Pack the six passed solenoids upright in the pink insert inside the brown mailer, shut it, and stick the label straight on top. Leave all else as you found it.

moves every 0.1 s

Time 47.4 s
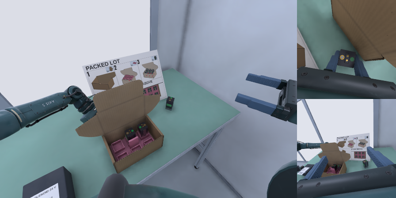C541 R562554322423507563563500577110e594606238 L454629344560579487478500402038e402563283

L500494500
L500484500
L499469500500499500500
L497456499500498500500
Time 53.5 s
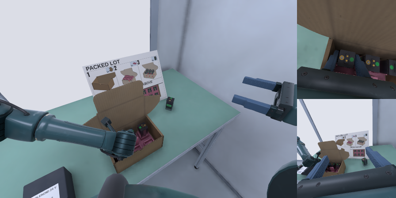C541 R561557324424510564564501577103e594606238 L464628326468579553585500552044e414554291

R500536524489503489466
R500541527487504488500
R500543529487504487500 L501499500
R501543529487504487500 L501490500
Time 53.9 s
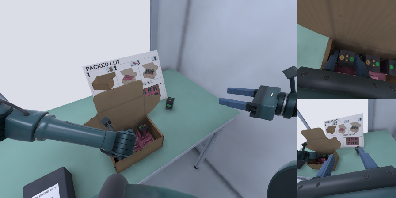C541 R561575336431536563568502573064e601601241 L464628326468579553585500552043e414553291

R501541528487504487500 L500479500
R501539526488504488500e513489522 L500466500e494478501
R501537524489504489500e509491523 L497459498499500500521e491473499
R501529518491503491500 L487463488497499498500e477475492
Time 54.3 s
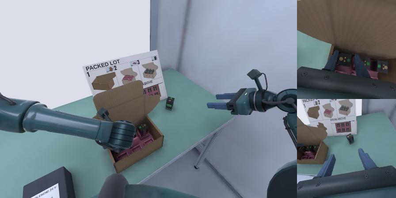C542 R561592347443558558572502569064e607596250 L464615325468579552585500552046e411545291

R501519512494503494500 L474474477494498496500e464482483
R500509506497502497500 L465487469492497495500e456488476
R500502502 L461498465491497494500e453495469
L459503463491497494500e452497462
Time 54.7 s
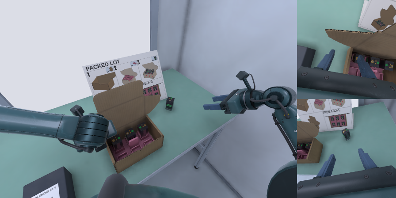C541 R562597351448564556574502567064e608594254 L453608315472585544584499555064e394540281

Re500499499 L458504465491497494500e455497456
L454504470492497496500e457497450
L452503478495497497500e461498445
L450502490498497499500e467498445
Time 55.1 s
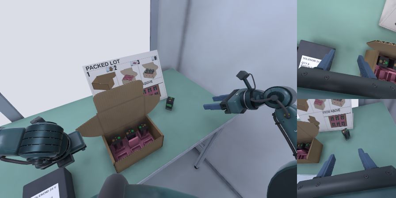C541 R562597351448564556574502567064e608594254 L434609302477592533581499558064e375538259

L447502501501498502500e476498450
L447502512505498505500e484500460
L450501522508498506500e490503470
L454500528509499507500e495502482
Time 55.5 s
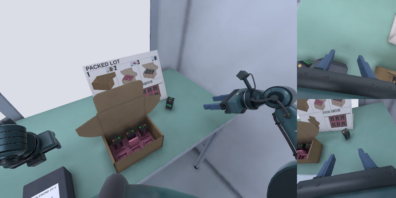C541 R562597351448564556574502567064e608594254 L411610303473589536580499561064e367538241

L460500529509499508500
R500500500 L469499525508499507500
L480500517506500504500
L491499510504500502500
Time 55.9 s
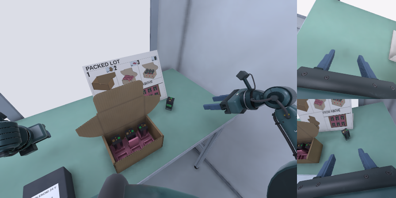C542 R562597350448564556574502567064e608594254 L395610315464581547579500561064e366539238

hold
hold
L500500500
hold
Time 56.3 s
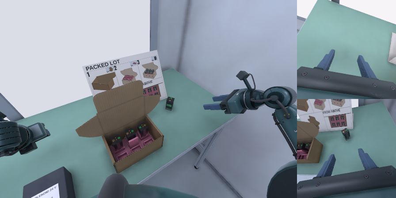C541 R562597350448564556574502567064e608594254 L394610316463580548579499561064e367540238

B499497504
B498492511
B497487519
B495482526
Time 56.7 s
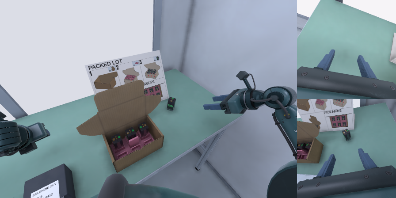C541 R562597351448564556574502567064e607594253 L394610316463580548579499562064e366540240

B494476533
B493472539
B493469543
B493466548
